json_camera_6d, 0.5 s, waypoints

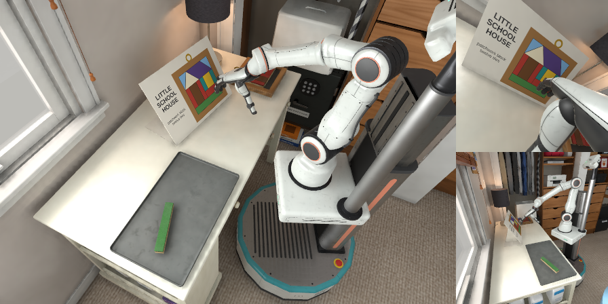R 32 -216 1276, 5 65 76, -71 -51 49, 136, tips 21 -40 161, 30 173 160, 6 173 161, -18 174 155, -41 170 128. Base. Camera 1760, 3 -61 -79
{"arm": {"position": [0.032, -0.216, 1.276], "rotation": [-0.706, 0.560, -0.433, -0.706, -0.512, 0.490], "gripper": 0.136, "thumb": [0.021, -0.040, 0.161], "index": [0.030, 0.173, 0.160], "middle": [0.006, 0.173, 0.161], "ring": [-0.018, 0.174, 0.155], "little": [-0.041, 0.170, 0.128]}, "base": [0.000, 0.000, 0.000]}

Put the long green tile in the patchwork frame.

{"arm": {"position": [-0.016, -0.136, 1.214], "rotation": [-0.807, 0.467, -0.361, -0.586, -0.567, 0.579], "gripper": 0.136, "thumb": [0.021, -0.041, 0.160], "index": [0.030, 0.172, 0.159], "middle": [0.005, 0.173, 0.160], "ring": [-0.018, 0.175, 0.155], "little": [-0.041, 0.170, 0.128]}, "base": [0.000, 0.000, 0.000]}
